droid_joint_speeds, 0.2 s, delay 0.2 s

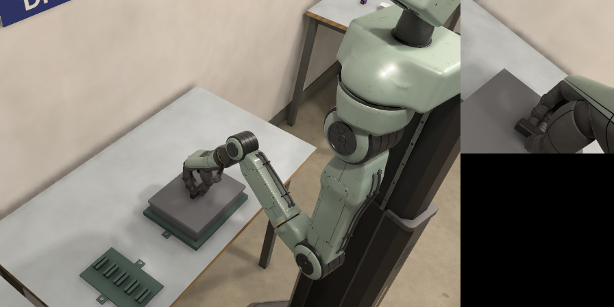R joints 90 -6 122 11 -81 -15, 134 -424 87, 1 2 -100, 29 -96 -2, 11, tips 20 39 149, 30 69 149, 8 69 150, -13 52 67. Torso joints 699. Base. Camera 755 363 1189, -50 -53 -69, -78 62 9

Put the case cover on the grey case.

[0.00, 0.00, -0.03, 0.00, 0.03, -0.01, 1.00, -0.006, -0.049, 0.016, 0.007, 0.023, 0.011, -0.001, 0.024, 0.014, 0.000, 0.000, 0.000, 0.000, 0.000, 0.000, 0.00]
